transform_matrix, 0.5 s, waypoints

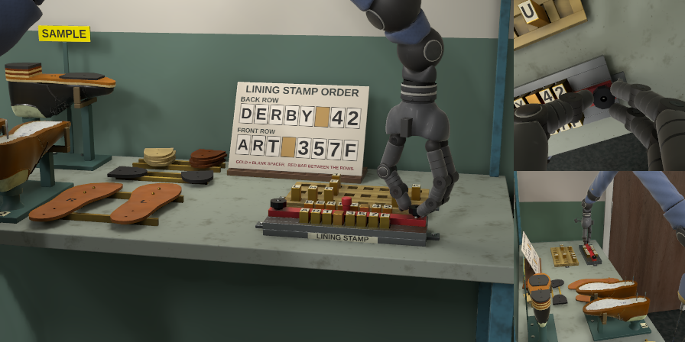R 355 -948 865, 0 0 -100, -53 -85 0, 20, tips 0 -19 177, 15 23 178, -15 23 178. Base. Camera -1084 -784 1294, 96 7 -25, 7 -100 -1
matrix: 0.845 -0.534 0.000 0.355 -0.534 -0.845 -0.004 -0.948 0.002 0.004 -1.000 0.865; gripper: 0.020; thumb: 0.000 -0.019 0.177; index: 0.015 0.023 0.178; middle: -0.015 0.023 0.178
base: 0.000 0.000 0.000

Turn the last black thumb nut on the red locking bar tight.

matrix: -0.101 -0.995 0.002 0.355 -0.995 0.101 -0.002 -0.952 0.002 -0.002 -1.000 0.864; gripper: 0.005; thumb: 0.000 -0.009 0.173; index: 0.015 0.016 0.176; middle: -0.015 0.014 0.175
base: 0.000 0.000 0.001
